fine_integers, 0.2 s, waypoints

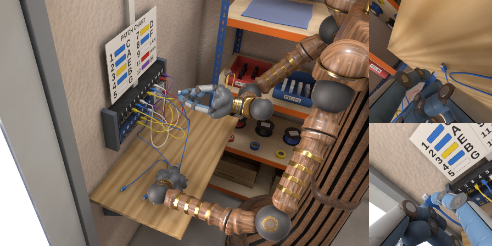R 564 278 509, 99 11 -2, -2 0 -100, 0, tips 0 21 147, 14 1 181, 0 -24 104, -14 1 181. L 565 297 77, 2 -82 -57, 2 57 -82, 0, tips 0 -33 117, 13 0 182, -1 7 149, -13 1 180. Base. Camera 266 1226 1254, 22 -72 -66, -94 -34 5
56417,27793,50870,-12740,11387,-11200,0,0,2104,14690,1437,65,18122,6,-2438,10438,-1362,120,18104,56540,29732,7698,202,27625,-14354,0,0,-3325,11662,1311,-7,18156,-62,742,14883,-1295,104,18022,0,0,0

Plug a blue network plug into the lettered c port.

56773,28127,51686,-12711,11274,-11180,0,0,2568,14084,272,34,17507,6,-2565,11144,-26,109,17413,56528,29725,7711,203,27624,-14353,0,0,-3442,12050,-178,5,17351,-22,1666,13984,49,61,17280,15,-3,-2
